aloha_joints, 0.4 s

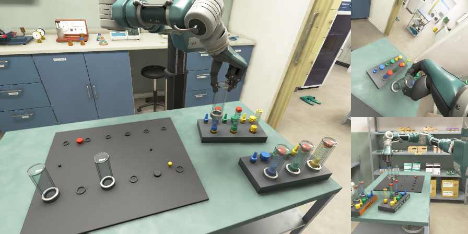R joints 106 53 -100 81 131 -76 -63, 558 -189 260, 0 0 -100, 3 100 0, 28, tips 15 24 124, 24 66 125, 7 67 125, -10 42 56, -22 41 51. Torso joints 734. Base. Camera 952 -562 501, -72 39 -57, 45 89 4
[1.851, 0.917, -1.754, 1.419, 2.295, -1.320, -1.107, 0.29, 0.015, 0.024, 0.124, 0.024, 0.066, 0.125, 0.007, 0.067, 0.125, -0.010, 0.042, 0.056, -0.022, 0.041, 0.051, 0.734, 0.000, 0.000, 0.000]

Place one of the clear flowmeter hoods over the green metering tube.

[1.842, 0.722, -1.687, 1.396, 2.350, -1.397, -1.165, 0.14, 0.017, 0.044, 0.118, 0.022, 0.056, 0.123, 0.006, 0.057, 0.121, -0.010, 0.042, 0.056, -0.021, 0.041, 0.052, 0.736, 0.000, 0.000, 0.000]
